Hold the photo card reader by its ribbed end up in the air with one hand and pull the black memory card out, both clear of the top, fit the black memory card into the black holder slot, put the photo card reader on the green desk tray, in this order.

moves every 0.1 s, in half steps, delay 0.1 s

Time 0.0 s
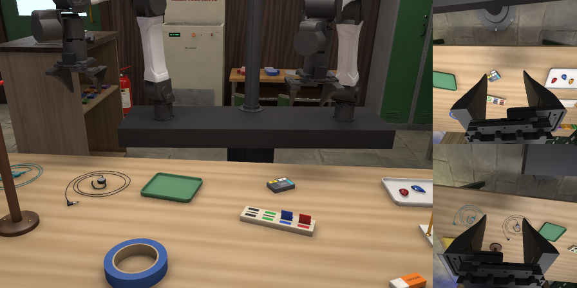C523 R410571514500600501600500498075 L559575497498600500600502498075

hold
R510502493496494500500 L497498492494502506500
R527504480488484499500 L492494479485508515495
R550508470484472497500 L491490463474512526500
R573512460482462495500 L492484448463516535497
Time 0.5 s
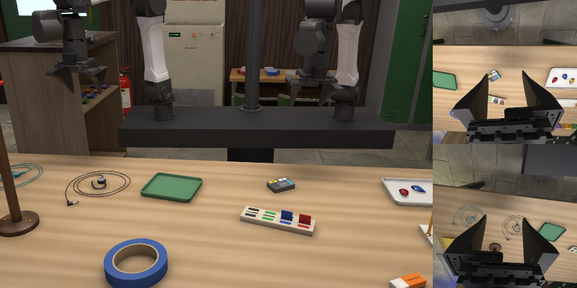C523 R414572512502600500600498503075 L559576495494600497600506495067

R591510453479454494500 L497472438453516540500
R598512448481450493497 L497466430447518542497
R600514448481448491500 L494464428443520541500
R602516448483446491500 L494468428441520539496
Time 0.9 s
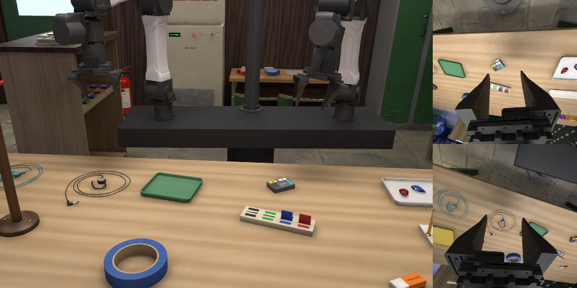C523 R426574507505600496597496524072 L560573489480596480598518489064

R600522448485446489500 L496468428439520535500
R600530446489446489500 L496464428436520533497
R600536448493446487500 L496458426434522531500
R600542450497446486497 L494454426432522529496
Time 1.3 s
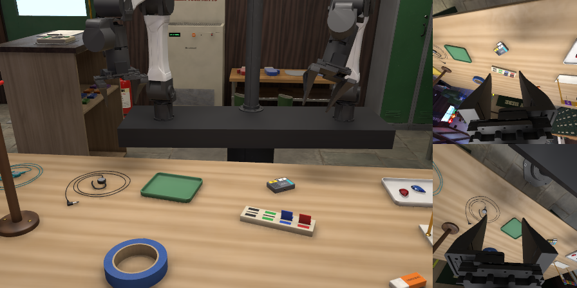C523 R443577500511599495585493552072 L562571480465584458593527476053

R604540446495446486500 L496452428430520525500
R607536438493446487500 L497452432430520524497
R611526433487444485500 L499448432427518520500
R613520431485444485500 L503444432425516518497
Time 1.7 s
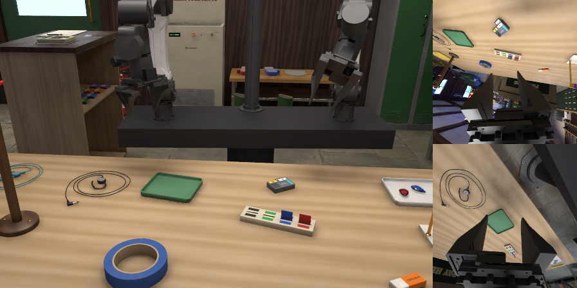C523 R458582494517599498569489572069 L563569473455567440589527463047

R613516431485444485500 L505440433425516514500
R615518431483444483497 L509438435425514512497
R617520435485444483500 L509436439425514510500
R618522441487442483500 L510434443422512508497
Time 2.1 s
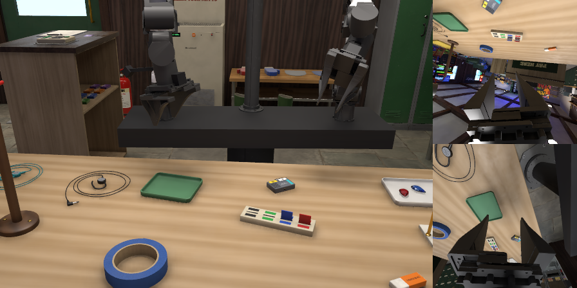C523 R473584487523597500547489588066 L566566466450546427586520453041

R618522443489442483500 L508450445428512504500
R618522445489442483500 L508474445434510501497
R616522449491442483500 L510488447440508499500
R615524455495442482497 L512496451444506496500
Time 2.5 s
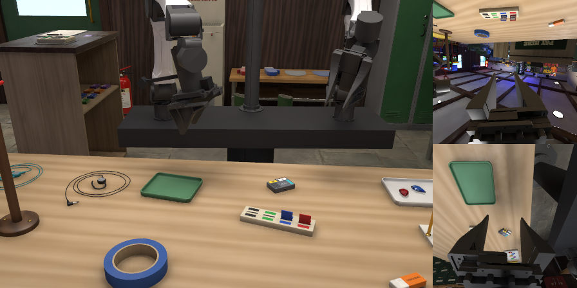C523 R489587482528596504522490597065 L568564460447526419585507447038

R611522461499442482500 L513506459452506496500
R608522468501442484500 L513502467458504495496
R604522476505442484500 L512496473463504495500
R601522484507440485500 L510496479470504496500
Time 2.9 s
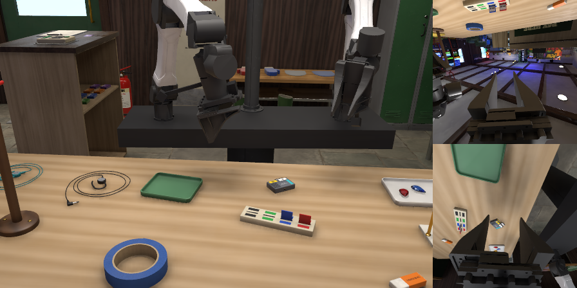C523 R502590476532594508500491600063 L569567456447516416585499447034

R599524488509440485500 L509500485
R598526492511440487497 L505508490
R601528484507442485500 L504512494
R610532469503446484500 L502510498494502496500
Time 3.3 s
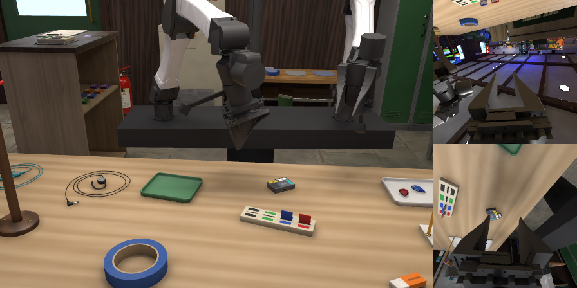C523 R519592470535592518471492595060 L570567453447509416584494447034

R611544459497454482500
R607560454493462483500
R582576474
R552582500502484494500
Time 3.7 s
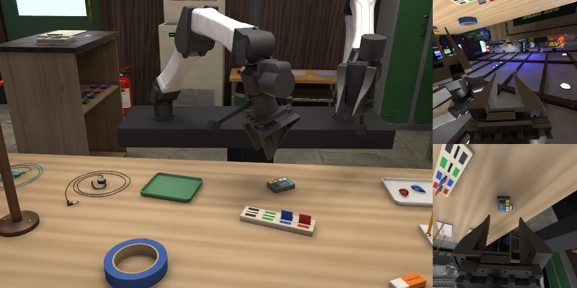C523 R533598463538590519456499590060 L570566453447508416584493447034

R527580518506492498500
R516570521506496500500
R511552515504496500500
R510520501498496498500
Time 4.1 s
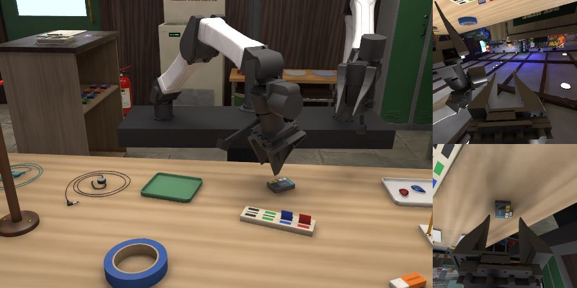C523 R533606466536590523454495589060 L570566453447508416584493447034

R512504493
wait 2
R522530496500498494500
R534556499501498492500
R538574501
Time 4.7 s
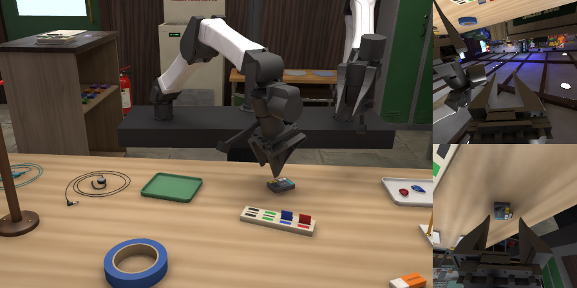C523 R534606466537590523454497589060 L570567453447508416584493447034

R537588509
R525590518508498497500
R516580521
R509564517508500499500
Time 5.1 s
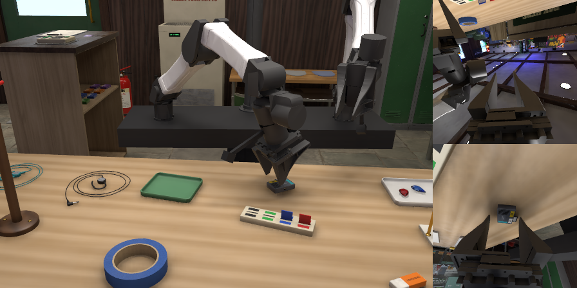C523 R537615466538589523452498588060 L570567453447508416584493447034

R507552513
R509544511
R507540512
hold
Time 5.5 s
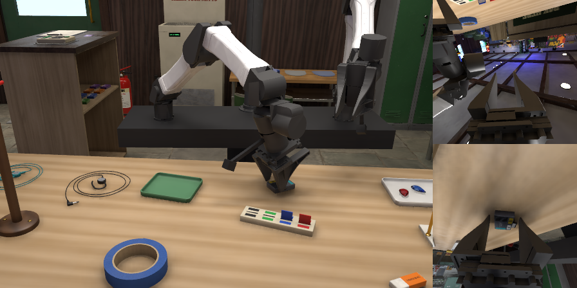C523 R537617466539589523452498588060 L570567453447508416584493447034

hold
R505536514508502501460
R505534514508502501460
R505534514508502501460
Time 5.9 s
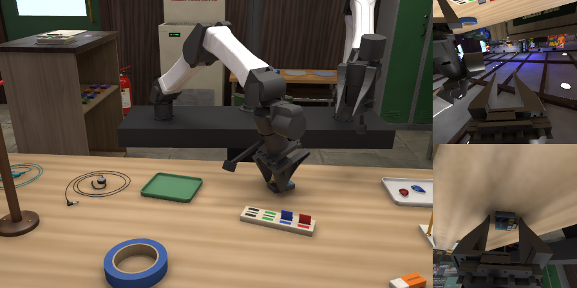C523 R537617466539589523452498588039 L570567453447508416584493447034

R505534514508502501490
R505534514508502501490
R505534514508502501490
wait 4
R504488520510504501500 L492508499498504498500
R502442522512508499500 L482500495496506498500
R495396512516520495500 L469490494494508500500
R488358501517534491500 L461482493492508501500
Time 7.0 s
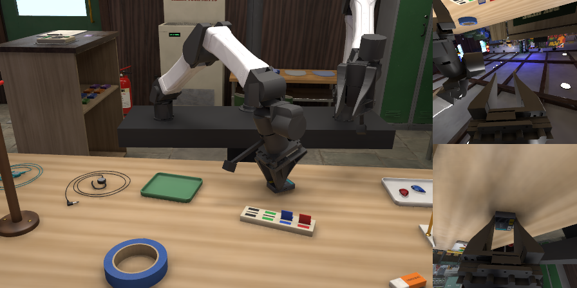C523 R537616467538589525454495589039 L569567453446509416584493446034

R481354487517544485500 L450476496492512501500
R471370486521550484500 L442474497490514503500
R455400491527554488500 L433476495490516503500
R452430500533554491500 L426482500492518503500
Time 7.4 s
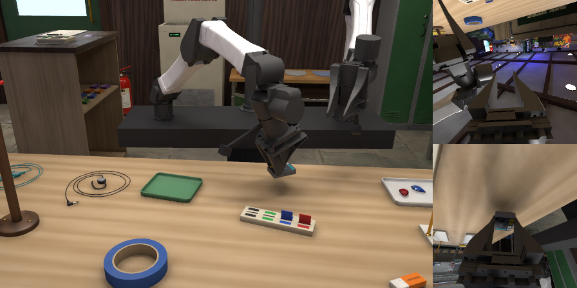C523 R534602464547585523471490595039 L562566455441507420580492441034

R454448508536554493500 L418486504494522502500
R459452513538552493500 L416486508494524502500
R461448513537552491500 L418482508494524504500
R463442511535552489500 L420484508494522504500
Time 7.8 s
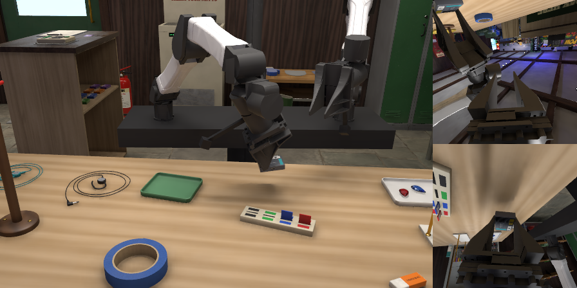C523 R527600463554581524494475597039 L552566457433507426574493433034

R464436505533552487500 L420486508494522504500
R464432499531552486500 L419486510494522504500
R467432493529550484500 L418488508494524504500
R471434486529550484500 L418486508494524504500
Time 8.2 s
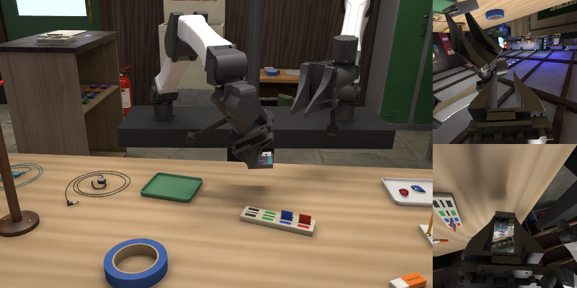C523 R520596463562576522514461591039 L541566459427507432567493426034

R472436480527548482500 L418482508492522505500
R472438478525548480500 L419480510492522505500
R472436476525548480500 L418480508492520505500
R472434474524548478500 L420484502492518505500
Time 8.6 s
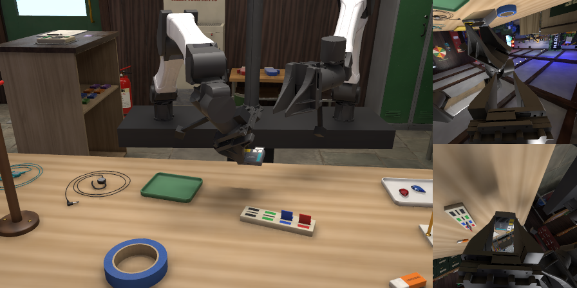C523 R515593460569570519529450581039 L532566461421506439561492421034

R470432474524546478500 L429490489494512504500
R468434476524546478500 L436498479494506504500
R464436479526544478500 L444504474496502504500
R462438481525542480500 L450508474
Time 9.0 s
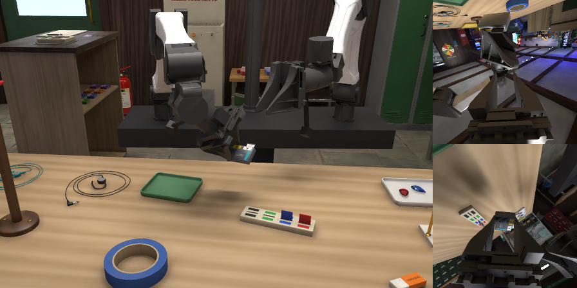C523 R508589457577563512543436564039 L522566460417505444556492417034

R464440481521538480500 L456508473498498504500
R469442482517534483500 L462508473
R475444486513526485500 L466506473
R481448487507522487500 L470504474
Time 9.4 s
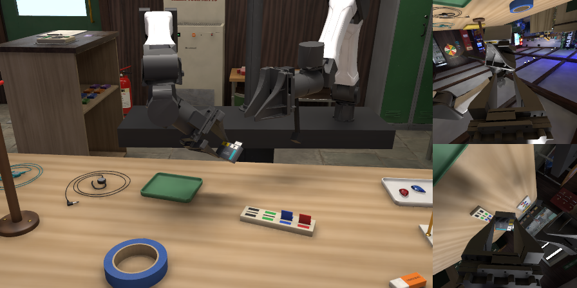C523 R502586454582558506548427548039 L517569457417505444555492417034

R487454489503516488500 L472502476
R491460493 L474500480
R496470496500506494500 L477498482
R500480498500502496500 L481498485498500504500
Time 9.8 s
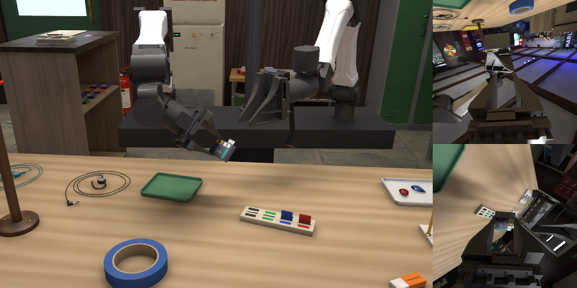C523 R500585453583556503549424542039 L514571455417505444556492417034

R500484500500502498500 L489498493498500502500
L496496498500502500500
L498496502
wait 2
L487502487498496504500
L476506474496492506500
L465516469497492508500
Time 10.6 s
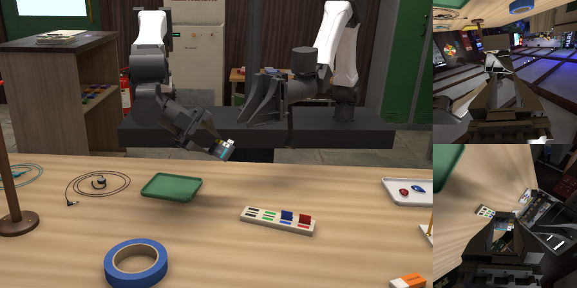C523 R500585453583556504549424542039 L514571455417505444556492417034

L459524467
L462526473
L468522474
L472512476
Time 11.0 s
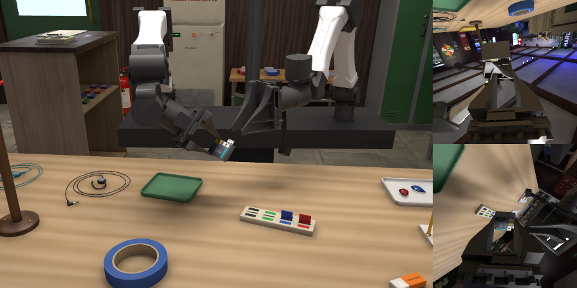C523 R500585453583556504549424542039 L510576452418505443557493418034

L476506478496496504500
L481502483
hold
L492498495498500502500
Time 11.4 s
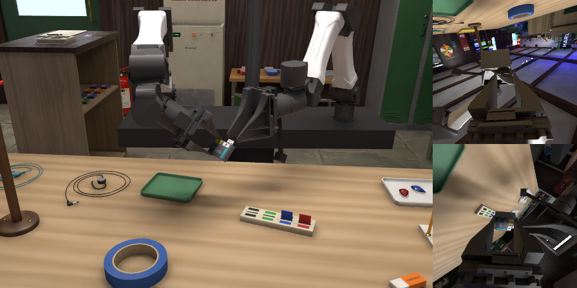C523 R500585453583556504549424542039 L508578450419504442558492419034

L498500500
L498500500500500500500
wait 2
L488502501500504504500
L482502501498506506500
L480502500498508506500
hold
L490502501500504504500
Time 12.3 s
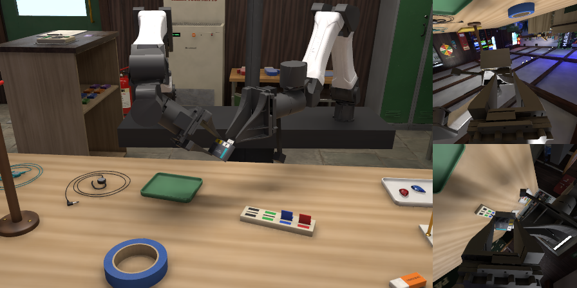C523 R500585453583556504549424542039 L507578450418503443557493418034

L498496500500500502500
L500494500
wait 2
L502518504504498500500
L505538508506498500500
L505542508
L504538506
L502518502504498502500
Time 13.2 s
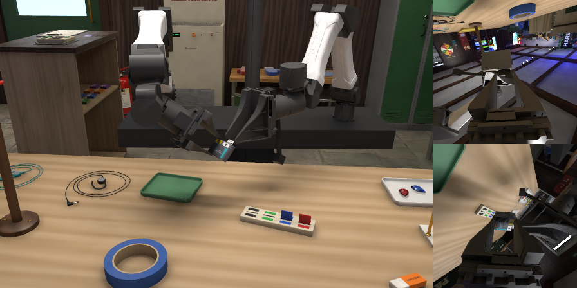C523 R500585453583556504549424542039 L507579450418504443557493418034

L498494498500500502500
L498486496
L498486496498500502500
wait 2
L498488498498500502466
hold
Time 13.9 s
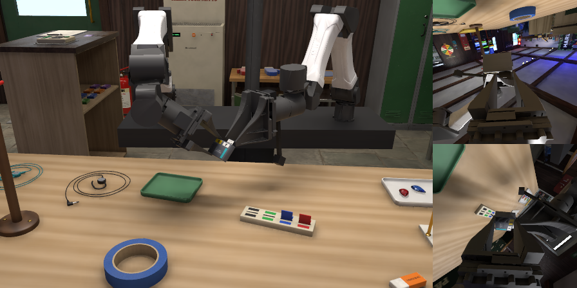C523 R500585453583556504549424542039 L508580450418504443557493418023

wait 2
R492498495498502502500 L498472496494500506500
R475526486497504512500 L498444496487500511500
R464542481495504518500 L498426494481500514500
R460548479496506520500 L496418494479500516500
R458550477494506523500 L495414492
hold
R460546479 L495416492479500516500
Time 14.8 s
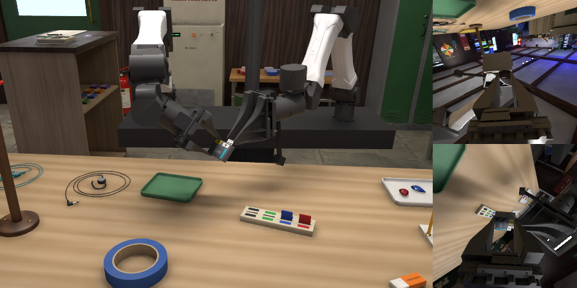C523 R499586453582557503551425542039 L508579450418504442557493418023

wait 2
R450558474494506525500 L495396490473500520500
R437570469492508531500 L495378488468500525500
R427580466491508535500 L495362486464500527500
R421588462491510539500 L495350486462500529500
R423588464 L495350486462500529500
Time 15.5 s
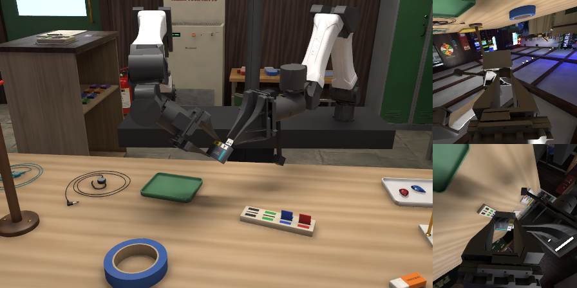C523 R497588451579561500555428543039 L508578450418502442557492418023

L497356488464500527500
hold
hold
R488526495489492511500 L507448487496494506500
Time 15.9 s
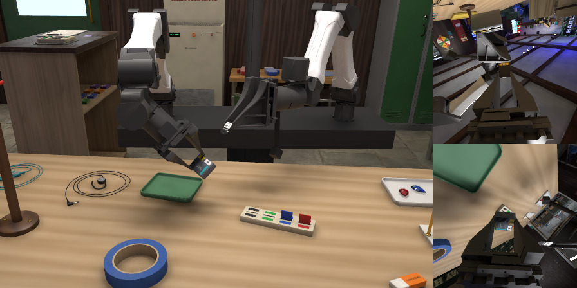C523 R490593448572569496564436542039 L507568449419490443558489419023

R481518493477486514500 L513474481510490501500
R472516500465480521500 L518492473524482496500
R462508507458474525500 L523504466535474491500
R457492509450470530500 L529512462541470487500
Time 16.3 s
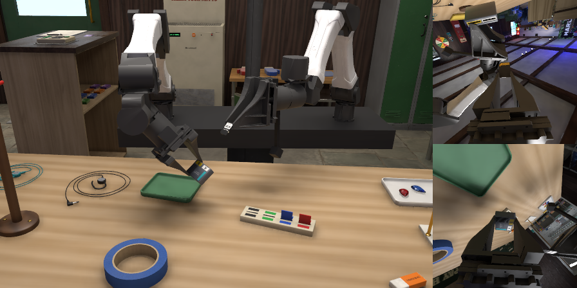C523 R488599451568573497565441549039 L508570447421496439561493421023

R454474506440466533500 L533514463545466484500
R452468502437464535500 L535518463545464482500
R450472506439462537500 L537522465547464480500
R452480508445462538500 L540526467546462478500
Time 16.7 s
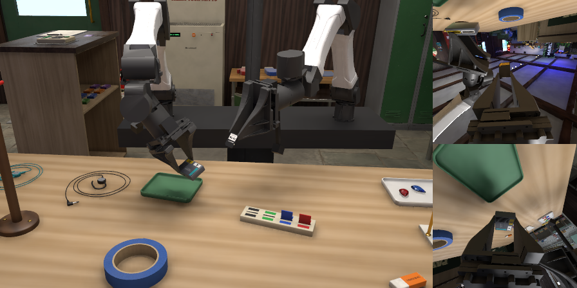C523 R482597455559580491563461567039 L510575442429515431570502429023

R455488512449462538500 L542532469546462476500
R455494518455464538500 L544540471546460474500
R455494520459466535500 L544556473546460472500
R459494519464470531500 L546574472548460468500
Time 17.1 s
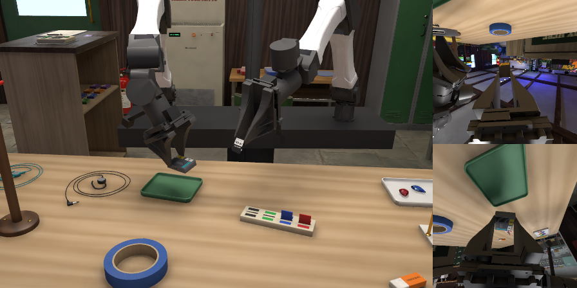C523 R475599462547587486555484582039 L513573436443532424581507442023

R465492515468472527500 L546600474549460464500
R475488510472476522500 L545636480553462460500
R483488507 L543664487551466458500
R490486505481486514500 L538676497543472465500
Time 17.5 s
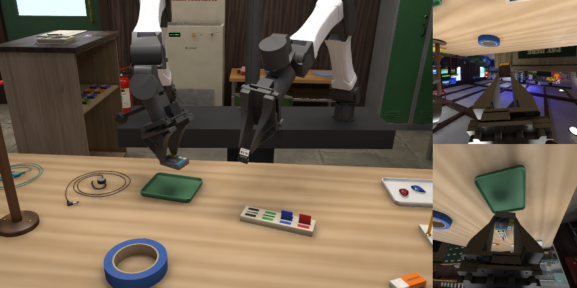C523 R471600466541590484549494587039 L516584431460552424590505456023

R494486500 L535676507534480471500
R498488498490494505500 L533650515526486478500
R500492496494496500500 L527608514
R502492496496498500500 L519566511509492491500
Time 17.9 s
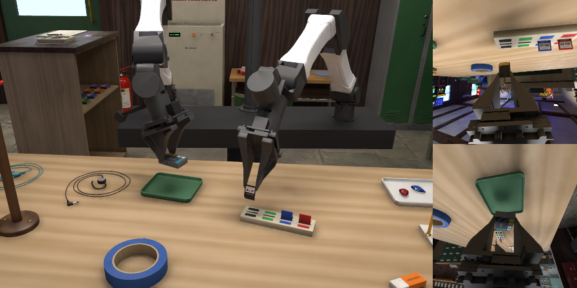C523 R471600467540590483547495588039 L519602432469563429592501460023

L515540507
L504514504504496498500
L498492502502500500500
L496488502
hold
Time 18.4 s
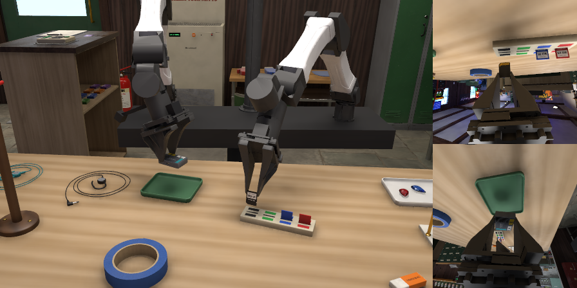C523 R471600467540590483547495588039 L519603433470564430592501461023

hold
hold
L491478493495498508500
L487470487491496513500
L491476491493498511500
